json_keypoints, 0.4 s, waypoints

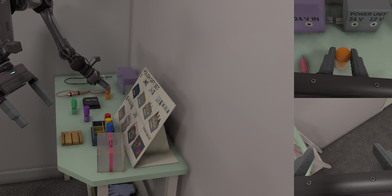R 407 -400 369, 67 -13 -73, -19 -98 0, 110. L 440 478 72, 74 16 -65, 22 -98 0, 27. Base. Camera 701 -1079 741, -2 91 -42, 100 5 6
{"right": {"points": [327.1, -384.4, 456.5, 419.6, -335.9, 368.6, 395.0, -463.5, 368.4]}, "left": {"points": [351.6, 458.7, 150.9, 445.2, 455.5, 72.4, 435.2, 501.1, 72.5]}, "base": [0.0, 0.0, 0.000]}

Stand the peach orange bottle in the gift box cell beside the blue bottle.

{"right": {"points": [327.1, -384.4, 456.4, 419.7, -335.8, 368.7, 395.1, -463.5, 368.4]}, "left": {"points": [351.9, 456.3, 165.0, 445.2, 455.1, 86.6, 436.0, 496.9, 86.6]}}
